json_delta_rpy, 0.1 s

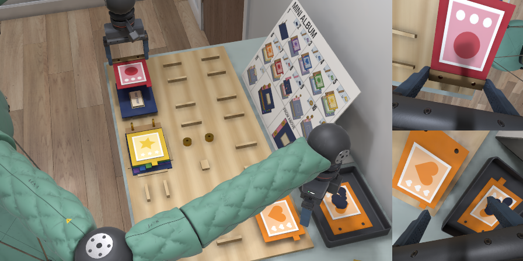R 803 -703 67, 0 0 -100, 80 60 0, 107. L 561 -27 95, 0 0 -100, -99 16 0, 100. Camera 289 -1256 1065, 25 64 -72, 92 -39 -2

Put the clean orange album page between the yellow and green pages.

{"right": {"position": {"x": -6.1, "y": 5.1, "z": 0.0}, "rotation": {"roll": -0.1, "pitch": -0.1, "yaw": 10.7}}, "left": {"position": {"x": -0.2, "y": -0.2, "z": 0.1}, "grip": 0.82}}
